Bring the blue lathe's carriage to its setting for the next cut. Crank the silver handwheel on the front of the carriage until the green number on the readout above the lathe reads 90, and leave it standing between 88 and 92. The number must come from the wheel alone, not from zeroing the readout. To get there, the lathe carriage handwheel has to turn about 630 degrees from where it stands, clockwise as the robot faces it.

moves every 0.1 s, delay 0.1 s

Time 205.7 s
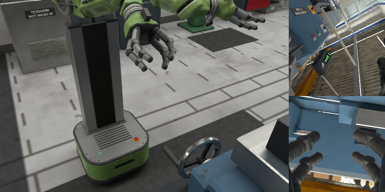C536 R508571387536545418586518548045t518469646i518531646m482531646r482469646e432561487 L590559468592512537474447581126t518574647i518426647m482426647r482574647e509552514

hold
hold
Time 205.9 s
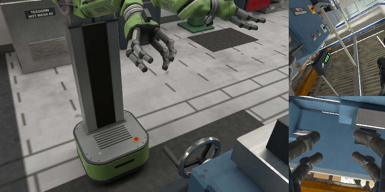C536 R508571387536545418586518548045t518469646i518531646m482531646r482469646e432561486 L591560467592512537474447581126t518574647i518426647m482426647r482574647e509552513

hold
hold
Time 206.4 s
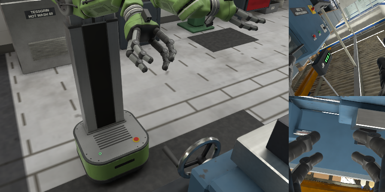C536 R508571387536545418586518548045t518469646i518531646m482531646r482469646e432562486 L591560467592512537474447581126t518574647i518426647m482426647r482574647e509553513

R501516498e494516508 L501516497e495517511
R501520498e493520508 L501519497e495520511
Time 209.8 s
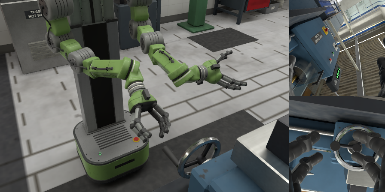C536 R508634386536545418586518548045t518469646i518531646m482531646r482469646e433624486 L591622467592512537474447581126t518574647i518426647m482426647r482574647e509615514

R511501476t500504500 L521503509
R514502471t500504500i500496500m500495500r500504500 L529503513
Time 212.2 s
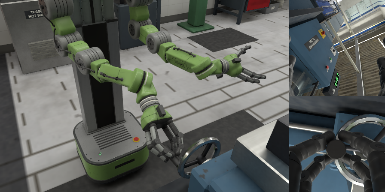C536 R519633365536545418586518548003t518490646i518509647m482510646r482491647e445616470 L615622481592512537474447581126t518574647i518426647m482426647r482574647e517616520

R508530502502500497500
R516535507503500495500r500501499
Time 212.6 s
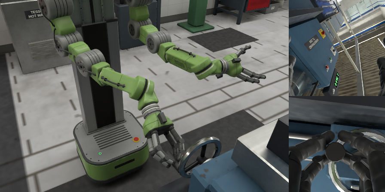C536 R522642367538544419587513548003t518490646i518509647m482510646r482487648e446619470 L615622481592512537474447581126t518574647i518426647m482426647r482574647e517616520

R535517517506500490500r500511495
R536507517506499489500r500513495
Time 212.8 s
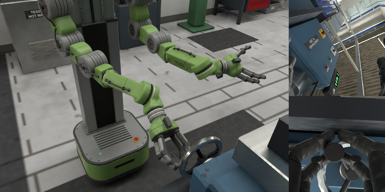C536 R530649371541545421588503548003t518490646i518509647m482510646r482487647e450620471 L615622481592512537474447581126t518574647i518426647m482426647r482574647e517616520

R537498517506499489500r500515494
R535488516506499490500r500514495
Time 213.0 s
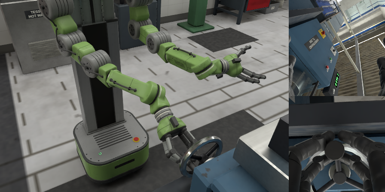C536 R536649374544545422588496548003t518490646i518509647m482509646r482490646e451620471 L615622481592512537474447581126t518574647i518426647m482426647r482574647e517616520

R531481515505500492500r500511497
R524473511504500494500r500504500
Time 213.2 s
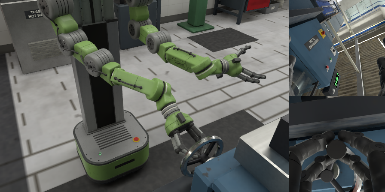C536 R545646380549545425587486548005t519488647i518509647m482510647r482498644e456617472 L615622481592512537474447581126t518574647i518426647m482426647r482574647e517616520

R518464507503499495500t500505499r500495503
R508461502t499508498m500498499r500493502
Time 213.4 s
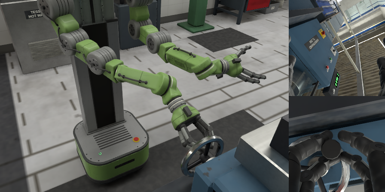C536 R549641382550545426586482547006t519487647i518509647m482512647r482499644e457616472 L615622481592512537474447581126t518574647i518426647m482426647r482574647e517616520

R500461497500500500500t499510497r500493502
R491465493498500503500t498510496
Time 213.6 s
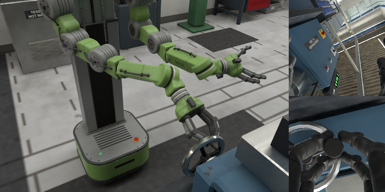C536 R551631383552545427585479548002t519491647i518509647m482510647r482494646e458612472 L615622481592512537474447581126t518574647i518426647m482426647r482574647e517616520

R485469489497500505500
R478476486497500507500t499503498
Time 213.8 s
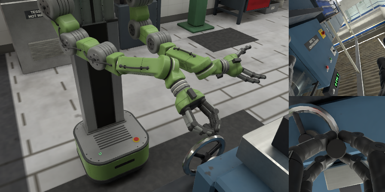C536 R549625382551544426586482548000t518494646i518509647m482510646r482492647e458611472 L615622481592512537474447581126t518574647i518426647m482426647r482574647e517616520

R474481484496500508500t499497499r500499500
R471492482495500509500t500493500i500499499
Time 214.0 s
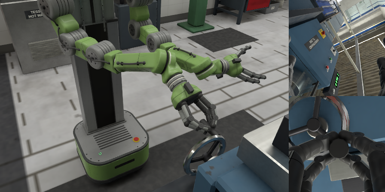C536 R544619379549545425587487548000t518495645i518511647m482510646r482491647e456609471 L615622481592512537474447581126t518574647i518426647m482426647r482574647e517616520

R469502481495501509500t501489502i500494497
R471516481496501509500t501492502i500489495
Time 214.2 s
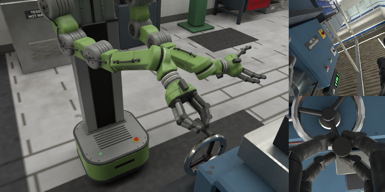C536 R538616376546545424587494549006t517492645i518515648m482510646r482491647e454609470 L615622481592512537474447581126t518574647i518426647m482426647r482574647e517616520

R474526483496500508500t501500502i500487495
R479537487498500507500t500504500m500502502
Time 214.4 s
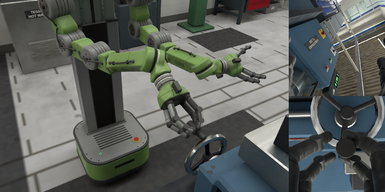C536 R532617372543544421587502549013t518486646i518514648m482508646r482490647e451610469 L615622481592512537474447581126t518574647i518426647m482426647r482574647e517616520

R486545491500501505500t500505500m500508504
R496549497i500493497m500514506
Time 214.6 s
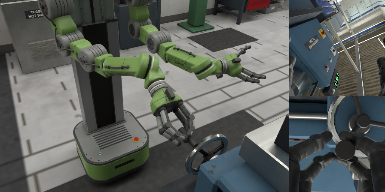C536 R526622369541544420587507548006t519488647i518510646m482502643r482489647e449613469 L614622481592512537474447581126t518574647i518426647m482426647r482574647e517616520

R506551502502499501500m500518507
R516547507503499498500 L502503498
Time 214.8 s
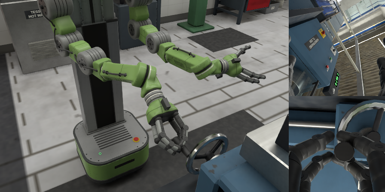C536 R524630368539544419588508547001t518490647i518507645m482500643r482487648e447617470 L614622480592512537474447581126t518574647i518426647m482426647r482574647e517616520

R522542511504500495500
R527535514505500493500 L501502498
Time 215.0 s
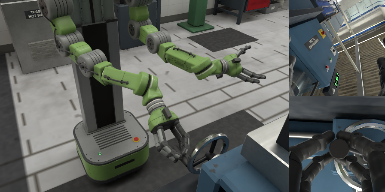C536 R528641370541544420587505548000t518490647i518505644m482511648r482488647e449620471 L615622481592512537474447581126t518574647i518426647m482426647r482574647e517616520

R532528516506499491500m500496498r500505498
R536516517506499490500r500509496
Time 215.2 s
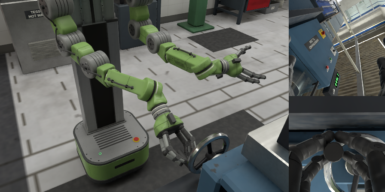C536 R532646373543545422588500548000t518490647i518504644m482516649r482486648e450621471 L615622481592512537474447581126t518574647i518426647m482426647r482574647e517617520

R538505519506500490500r500513495 L501502498
R537495518506500490500r500515494
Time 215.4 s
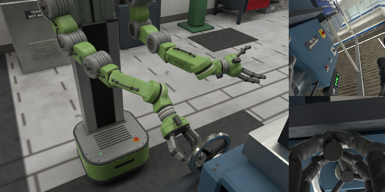C536 R542649378547545424587489548000t518490647i518504644m482511647r482488647e455620472 L615622480592512537474447581126t518574647i518426647m482426647r482574647e517616520

R534485517506499490500t500501499r500515494
R528477514505499492500t500502498r500514494
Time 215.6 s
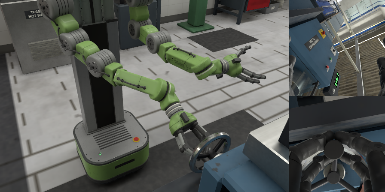C536 R547648381549544425587483547000t518490647i518505644m482510647r482490646e456619472 L615622480592512537474447581126t518574647i518426647m482426647r482574647e517616520

R523470510504499494500t500503498r500512496
R515464505502499496500t499505498r500502500
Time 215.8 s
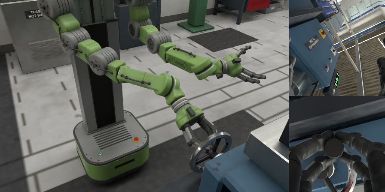C536 R553643384553544427585476547001t519488647i518505644m482510647r482497644e459617473 L615622481592512537474447581126t518574647i518426647m482426647r482574647e517617520

R506460501501500498500t499507497r500494503
R496462496500500501500t499507498r500492503
